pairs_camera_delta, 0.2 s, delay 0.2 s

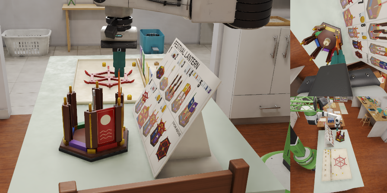R -71 -69 1003, -2 92 39, 100 1 2, 3. Base. Camera 557, 2 -92 -39

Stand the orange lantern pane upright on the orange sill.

position x=-1 y=+53 z=+23 rotation rx=+0.0 ry=-0.1 rz=+0.0 grip=-3 | base forward=+0 left=+0 turn_left=+0.0
